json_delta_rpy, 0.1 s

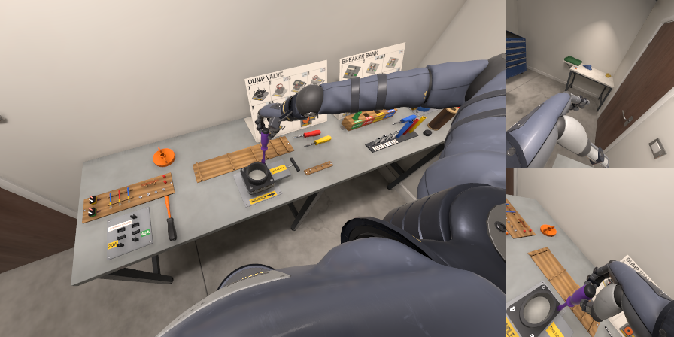R 519 -244 1128, 5 6 -100, 94 33 7, 20, tips 15 28 124, 23 65 125, 6 63 125, -11 43 56, -22 42 51. L 397 403 1464, 74 40 -54, 48 -88 0, 96, tips 15 12 123, 21 -106 124, 4 -106 125, -13 -107 122, -28 -104 102. Base. Head -22 57. Camera 113 -27 1615, 50 -20 -84, -38 -92 0

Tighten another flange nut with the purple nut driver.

{"right": {"position": {"x": 0.5, "y": 0.4, "z": 0.0}, "rotation": {"roll": 0.0, "pitch": -0.1, "yaw": 5.1}, "grip": 0.05}}
